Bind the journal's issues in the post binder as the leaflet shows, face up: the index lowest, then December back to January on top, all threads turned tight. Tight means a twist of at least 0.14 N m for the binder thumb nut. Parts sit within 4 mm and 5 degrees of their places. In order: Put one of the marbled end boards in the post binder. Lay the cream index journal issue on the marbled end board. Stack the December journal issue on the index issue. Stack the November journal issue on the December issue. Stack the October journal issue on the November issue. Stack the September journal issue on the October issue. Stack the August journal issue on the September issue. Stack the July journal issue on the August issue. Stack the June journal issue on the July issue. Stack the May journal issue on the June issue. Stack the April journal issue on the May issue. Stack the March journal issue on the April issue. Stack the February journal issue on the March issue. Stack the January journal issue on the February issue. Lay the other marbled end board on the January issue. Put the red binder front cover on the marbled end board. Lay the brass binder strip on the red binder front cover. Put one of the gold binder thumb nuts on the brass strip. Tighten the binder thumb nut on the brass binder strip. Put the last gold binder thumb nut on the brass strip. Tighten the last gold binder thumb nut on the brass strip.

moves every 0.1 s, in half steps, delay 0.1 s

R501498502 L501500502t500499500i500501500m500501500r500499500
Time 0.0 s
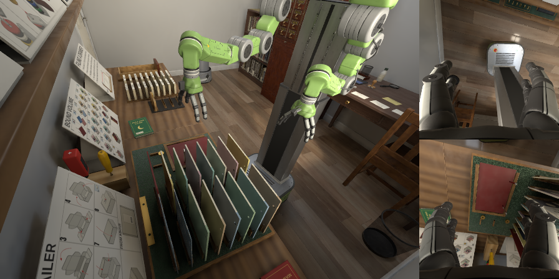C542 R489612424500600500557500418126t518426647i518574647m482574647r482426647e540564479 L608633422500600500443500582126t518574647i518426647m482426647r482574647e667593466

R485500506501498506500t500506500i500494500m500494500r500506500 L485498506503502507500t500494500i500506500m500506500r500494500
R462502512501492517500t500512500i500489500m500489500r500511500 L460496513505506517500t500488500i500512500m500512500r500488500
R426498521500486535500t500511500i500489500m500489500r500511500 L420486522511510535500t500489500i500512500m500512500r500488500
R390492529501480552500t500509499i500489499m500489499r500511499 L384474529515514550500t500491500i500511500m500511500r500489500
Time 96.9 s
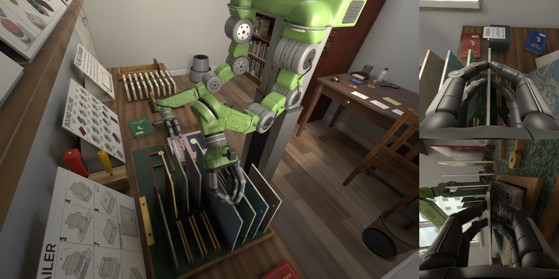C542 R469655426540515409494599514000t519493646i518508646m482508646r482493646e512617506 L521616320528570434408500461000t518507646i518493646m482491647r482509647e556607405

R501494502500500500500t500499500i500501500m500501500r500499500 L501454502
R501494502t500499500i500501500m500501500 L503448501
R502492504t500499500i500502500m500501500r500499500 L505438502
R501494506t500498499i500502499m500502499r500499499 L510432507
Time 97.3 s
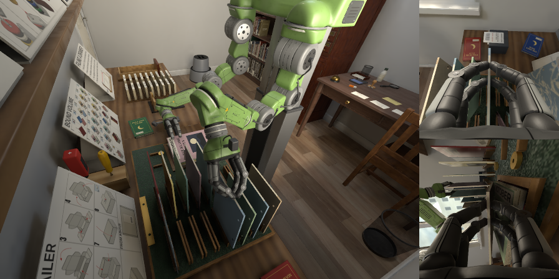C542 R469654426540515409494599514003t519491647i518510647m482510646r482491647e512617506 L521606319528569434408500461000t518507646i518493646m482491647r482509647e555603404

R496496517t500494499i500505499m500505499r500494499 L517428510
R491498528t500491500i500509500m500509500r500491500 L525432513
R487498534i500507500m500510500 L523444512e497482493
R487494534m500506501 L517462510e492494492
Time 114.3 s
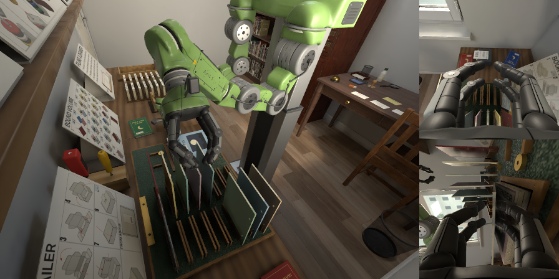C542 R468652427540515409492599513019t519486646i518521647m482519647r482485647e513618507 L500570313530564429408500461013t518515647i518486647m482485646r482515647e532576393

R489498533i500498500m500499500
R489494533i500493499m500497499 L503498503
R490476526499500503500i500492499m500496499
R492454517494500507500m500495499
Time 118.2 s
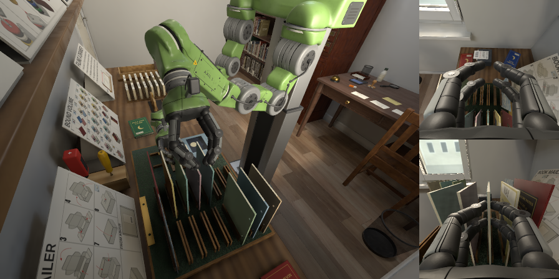C542 R476629368539500408408500461000t519493646i518507646m482507646r482493646e505613480 L500571313530564430408500461013t518515647i518486647m482485646r482515647e532576393

hold
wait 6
R501486506
R498466514
R487446534
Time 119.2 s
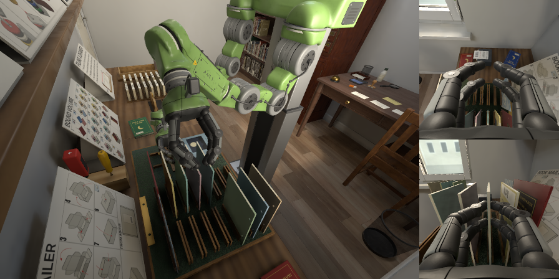C542 R476627369539500408408500461000t519493646i518507646m482507646r482493646e506613480 L500571313530564430408500461013t518515647i518486647m482485646r482515647e532576393

R475438563
R464448592
R455468612
R448486621
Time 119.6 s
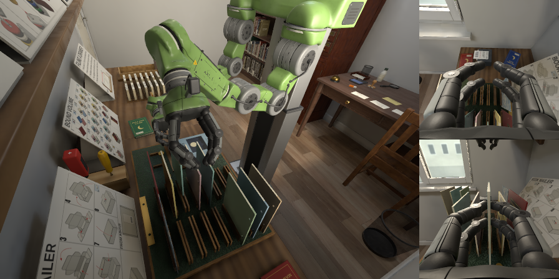C542 R470617383539501408408500461000t519493646i518507646m482507646r482493646e507614487 L500571313530564430408500461013t518515647i518486647m482485646r482515647e532576393

R447494624
R447498624
R450498625
R453498621502498495500
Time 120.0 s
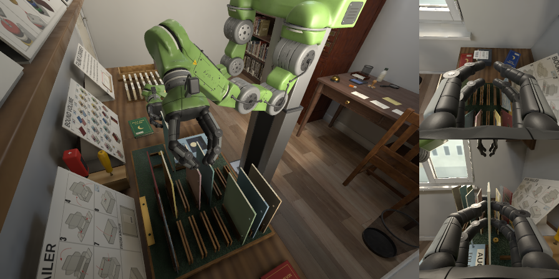C542 R459616408538500408408500462000t519493646i518507646m482507646r482493646e506616498 L500571313530564430408500461013t518515647i518486647m482485646r482515647e532576393

R460502614504498485500
R475510587511498471500
R498516551519498454500
R516520526523498444500
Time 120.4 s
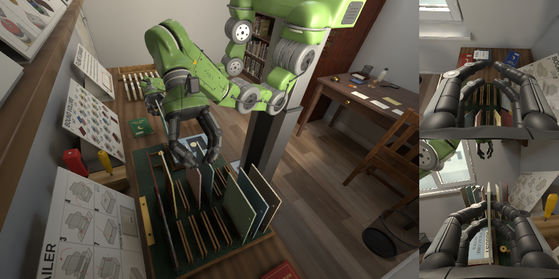C542 R452617429539500408409516462000t519493646i518507646m482507646r482493646e503615506 L500570313530564429408500461013t518515647i518486647m482485646r482515647e532576393

R522524516525500439500
R522526514525500439500
R521530517525500439500
R520536515524500439500
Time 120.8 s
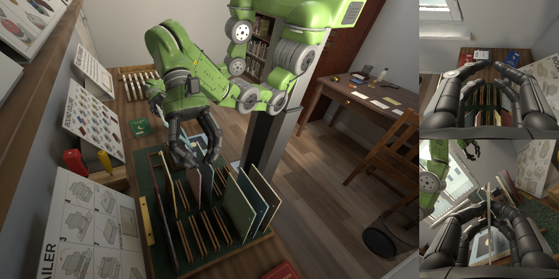C542 R457623433539500408429564470000t519493646i518507646m482507646r482493646e507616508 L500571313530564430408500461013t518515647i518486647m482485646r482515647e532576393

R521542513524500441500
R522548510524498441500
R524552509526500440500
R526554508524500441500
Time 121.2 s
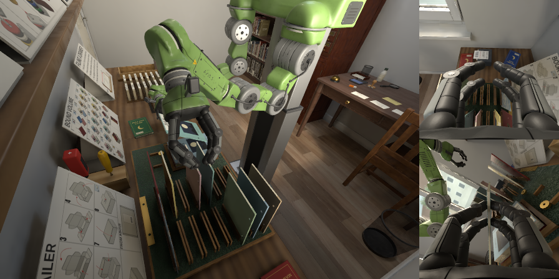C542 R460632435539500408459590482000t519493646i518507646m482507646r482493646e509617509 L500570313530564429408500461013t518515647i518486647m482485646r482515647e532576393

R523550507523500444500
R518542507519500454500
R513530505515500469500
R509516505509500481500
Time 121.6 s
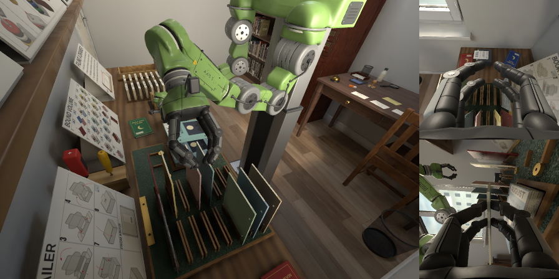C542 R464643436539500408496600498000t519493646i518507646m482507646r482493646e512618510 L500570313530564429408500461013t518515647i518486647m482485646r482515647e532576393

R505504502
R503500501
hold
hold
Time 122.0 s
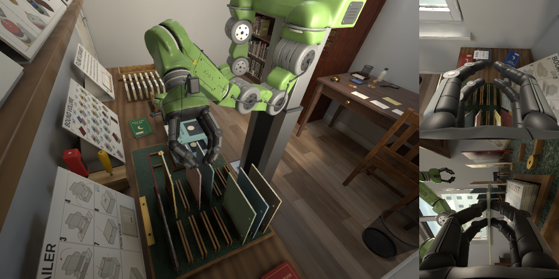C542 R465644436539500408500600500000t519493646i518507646m482507646r482493646e512618510 L500570313530564429408500461013t518515647i518486647m482485646r482515647e532576393

R510496483500498500500
R516496462503498501500
R519498454
R517502460503498501500
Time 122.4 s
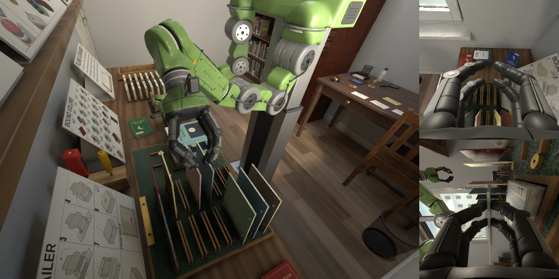C542 R467643431540501408499600501000t519493646i518507646m482507646r482493646e512618509 L500570313530564429408500461013t518515647i518486647m482485646r482515647e532576393

R512508477
R506512493
R503516501502502499500
R501516502505502502500
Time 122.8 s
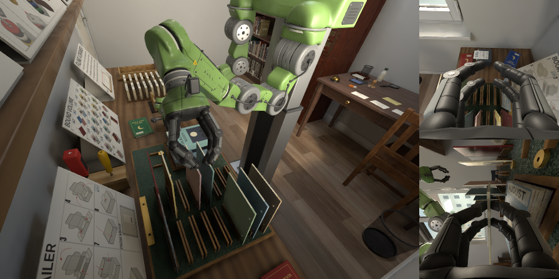C542 R469646426541503409499600502000t519493646i518507646m482507646r482493646e512618507 L500571313530564430408500461013t518515647i518486647m482485646r482515647e532576393

R503520501511500506500
R502524499517500508500
R502522499518500507500
R502516499516500506500
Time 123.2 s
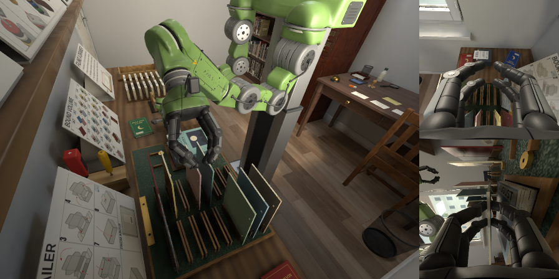C542 R469651426540513409495599512000t519493646i518507646m482507646r482493646e513618507 L500570313530564429408500461013t518515647i518486647m482485646r482515647e532576393

R503508501
hold
Re495482498
Re492486497
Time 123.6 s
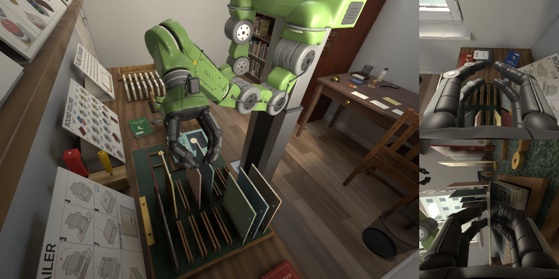C542 R469653426540518410493598517000t519493646i518507646m482507646r482493646e514618507 L500571313530564429408500461013t518515647i518486647m482485646r482515647e532576393

Le495504498
Re495496498
hold
hold
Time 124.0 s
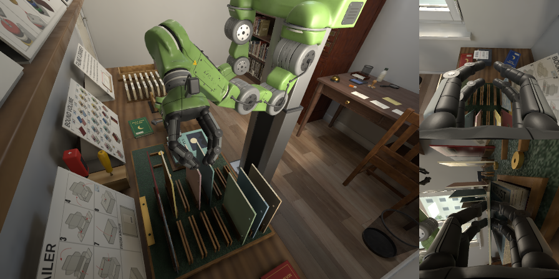C542 R469653426540518410493598517000t519493646i518507646m482507646r482493646e513617507 L500570313530564429408500461013t518515647i518486647m482485646r482515647e532577392

hold
hold
Rt500512494i500482491m500482491r500518491
Rt500501500i500499500m500499500r500501500
Rt500499500i500501500m500501500r500499500
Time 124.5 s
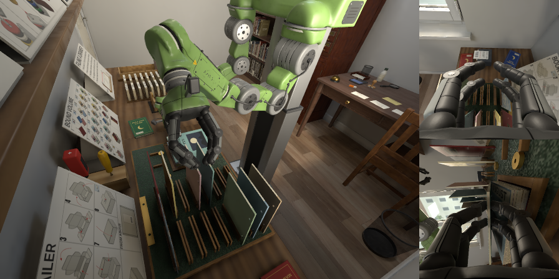C542 R469653426540518410493598517000t519492646i518508646m482508646r482492646e513616507 L500571313530564429408500461013t518515647i518486647m482485646r482515647e532577392

R503498501t500499500i500501500m500501500r500499500
Rt500498499i500501499m500501499r500499499
Rt500498499i500502499m500502499r500498499
Rt500495500i500505500m500505500r500495500
Ri500506500m500506500
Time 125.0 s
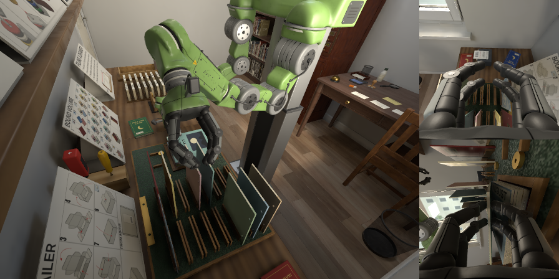C542 R469653426540518410493598517005t519489646i518510646m482511646r482490646e513616507 L500570313530564429408500461013t518515647i518486647m482485646r482515647e532577392

Ri500506501m500506501
Ri500506501m500506500
R503500501m500506501
R503498501i500506501
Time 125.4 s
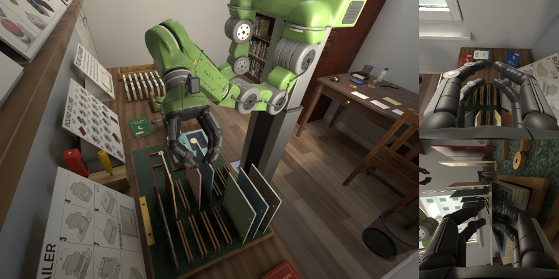C542 R469652426540518410493598517012t519485646i518514646m482514646r482486646e513616506 L500570313530564429408500461013t518515647i518486647m482485646r482515647e532577392

R501498502
R502496504i500504501
R499496512i500503501m500503501
R494498520i500501501m500501501
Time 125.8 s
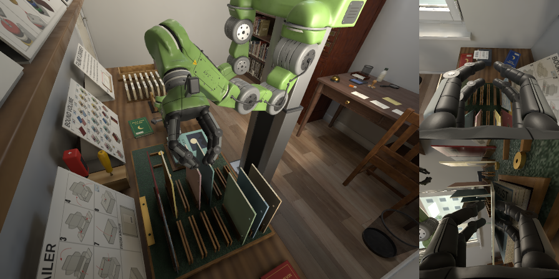C542 R469652427540518410493598517017t519485646i518518647m482518647r482486646e513616507 L500571313530564429408500461013t518515647i518486647m482485646r482515647e532577392

R490498531i500498500
R487498534i500496499m500497500
R490486531499500503500m500496499
R495468524497500503500
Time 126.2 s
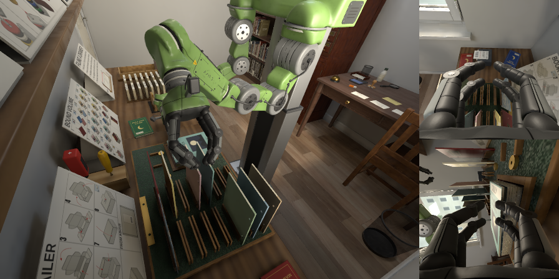C542 R466652432540518410493598517016t519485646i518517647m482518647r482486646e512616508 L500570313530564429408500461013t518515647i518486647m482485646r482515647e532577392

R505450517487498510500
R522442510472498521500i500499500
R537440504460498533500m500499500
R549444496457496541500
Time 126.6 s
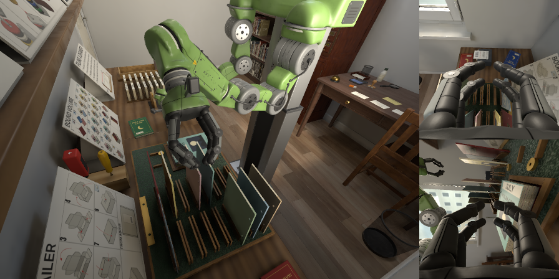C542 R468641435538511408482598504014t519485646i518515646m482516647r482486646e516615510 L500571313530564429408500461013t518515647i518486647m482485646r482515647e532577392

R561452489461496546500
R572462479468496551500
R579470472471498554500
R582472468472498556500
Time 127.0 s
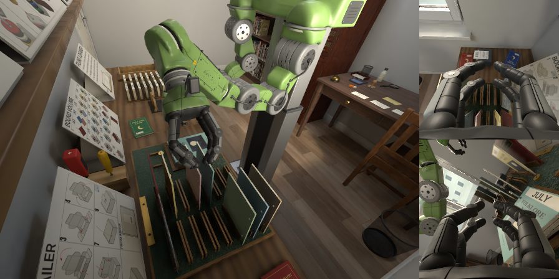C542 R481632432539501408449584480014t519485646i518515646m482515647r482486646e527617512 L500570313530564430408500461013t518515647i518486647m482485646r482515647e532577392

R584478463472500556500
R585482456475500557500
R589488443477500556500
R590494432476498554500
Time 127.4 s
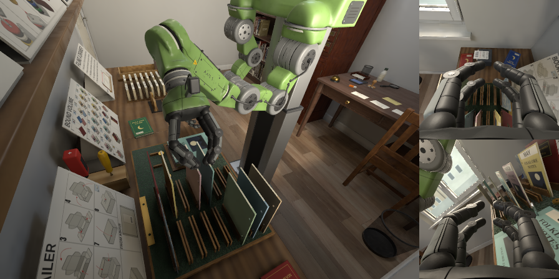C542 R498627423539501408421552467014t519485646i518515646m482515647r482486646e541619516 L500570313530564430408500461013t518515647i518486647m482485646r482515647e532577392

R592500422475498553500
R591504418476500550500
R586506412480500544500
R575504403486500532500
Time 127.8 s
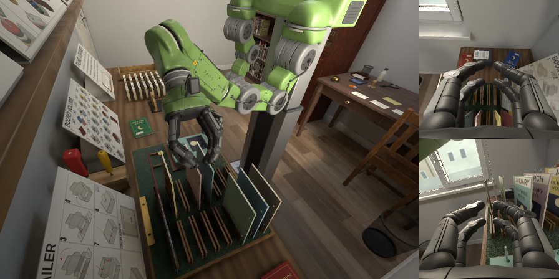C542 R517627406539500408409513461014t519485646i518515646m482515647r482486646e545621520 L500571313530564429408500461013t518515647i518486647m482485646r482515647e532577392

R566504397491500519500
R556504390
R552504385500502504500
R550502386
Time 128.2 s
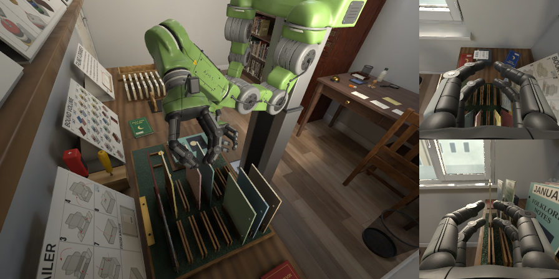C542 R530628384540499408408499460014t519485646i518515646m482515647r482486646e540623513 L500571313530564429408500461013t518515647i518486647m482485646r482515647e532577392

R548502396
R541500410
R533500426
R526500440
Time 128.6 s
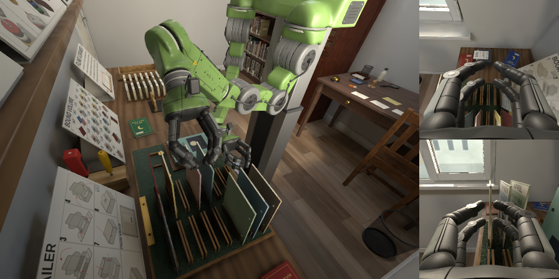C542 R540629363539500408408498461014t519485646i518515646m482515647r482486646e536622496 L500571313530564430408500461013t518515647i518486647m482485646r482515647e532577392

R522500451500500500500
R517498460
R512498473
R506498489
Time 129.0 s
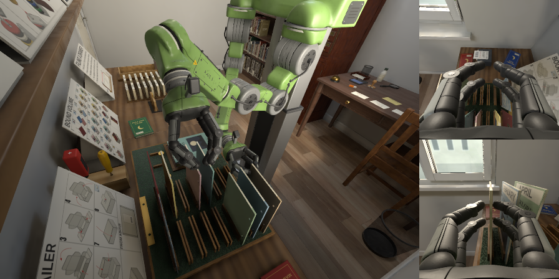C542 R544629352539499408408498461014t519485646i518515646m482515647r482486646e535621486 L500571313530564429408500461013t518515647i518486647m482485646r482515647e532577392

hold
hold
hold
hold
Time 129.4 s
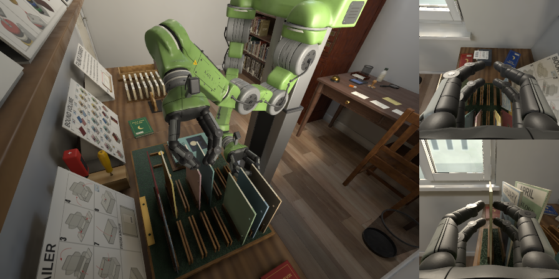C542 R544629352539500408408498461014t519485646i518515646m482515647r482486646e535620485 L500571313530564429408500461013t518515647i518486647m482485646r482515647e532577392

Rt500502500i500498500m500497500r500502500
Rt500504500i500496500m500495500r500504500
Rm500495500r500504500
Rt500504500i500496500m500495500r500504500
Rt500504500i500496500m500495500r500505500
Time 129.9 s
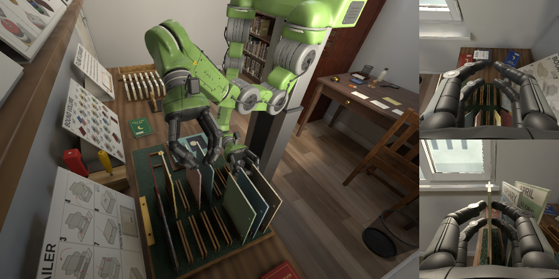C542 R544629351539500408408498461007t519489646i518512646m482511647r482489646e535620485 L500571313530564430408500461013t518515647i518486647m482485646r482515647e532577392

Rt500504500i500496500m500495500
Rt500499500i500496500m500499499r500505500
Rt500504498i500493497m500492496r500507497
Rt500514493i500480489m500478488r500520489
Rt500523487i500470480m500467479r500532479
Rt500524486i500467478m500465477r500534476
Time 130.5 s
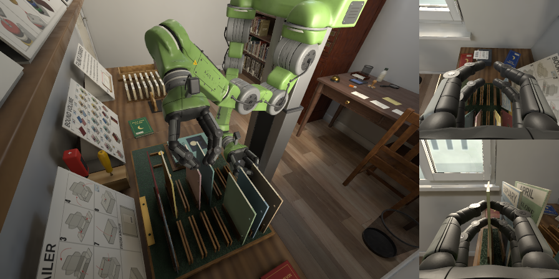C542 R544629351539500408408498461000t519492646i518508646m482508646r482492646e535620485 L500571313530564430408500461013t518515647i518486647m482485646r482515647e532577392

Ri500468479r500534477
Rr500533478
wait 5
R500496504
R498478510
R494458520
R483442545500498500500
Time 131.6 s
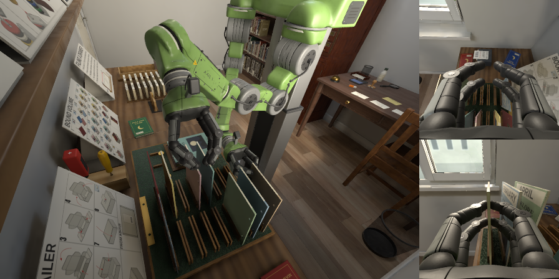C542 R544628352539500408408498461000t519493645i518507645m482507646r482493646e535620485 L500571313530564430408500461013t518515647i518486647m482485646r482515647e532577392

R472442571500494500500
R461458596500488500500
R453478611497482499500
R449490617497480499500
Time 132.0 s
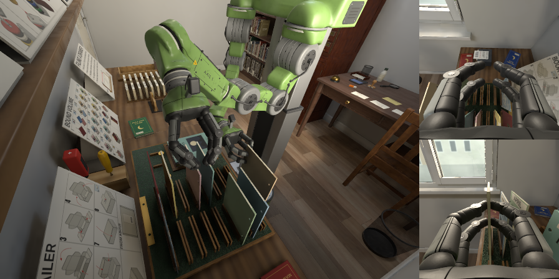C542 R538617365543501410410498457000t519493645i518507645m482507646r482493646e535619496 L500571313530564430408500461013t518515647i518486647m482485646r482515647e532577392

R449492617497478499500
R450494616500478500500
R451494618500478500500
R449494618497476499500
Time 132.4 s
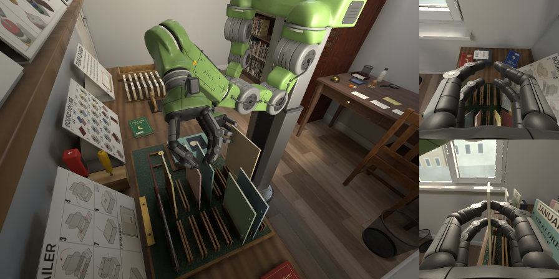C542 R528616390555501416416499445000t519493645i518507645m482507646r482493646e535620507 L500571313530564430408500461013t518515647i518486647m482485646r482515647e532577392

R447492617497478499500
R437494611497484499500
R426496605499490498500
R419496599
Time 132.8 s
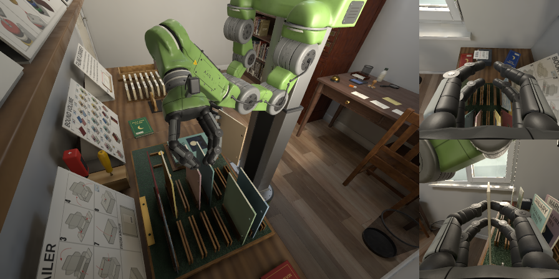C542 R516615414565500424424499435000t519493645i518507645m482507646r482493646e535620511 L500571313530564430408500461013t518515647i518486647m482485646r482515647e532577392

R416496596
R416496596500498500500
R418498591503498497500
R428504569512504482500
